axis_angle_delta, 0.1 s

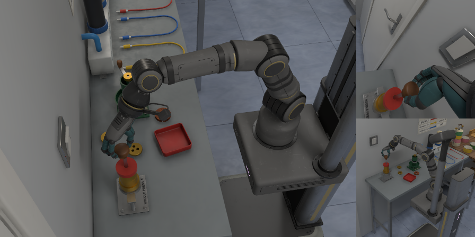R 556 156 251, 0 0 -100, 86 50 0, 30, tips 13 18 104, 18 61 105, 4 60 105. Base. Camera 495 753 1118, -9 -61 -79, -99 16 -1

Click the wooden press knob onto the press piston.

position: 0.0 0.1 -0.2; rotation: -0.18 -0.55 -0.81 0.1; gripper: 1.5; thumb: 0.4 3.4 -1.4; index: -0.1 -2.4 -0.8; middle: 0.1 -1.3 -0.4
base: 0.0 0.0 0.0
